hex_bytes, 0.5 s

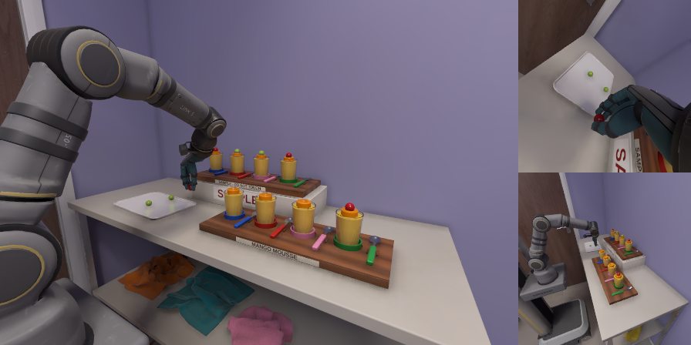R -206 192 699, 0 100 1, -69 0 72, 12, tips 13 26 105, 20 50 106, 5 51 106. Base. Camera 283, 0 21 98, 100 0 0

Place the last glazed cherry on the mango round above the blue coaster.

6132EE627800800800FFF800800800800800800800800800800800800
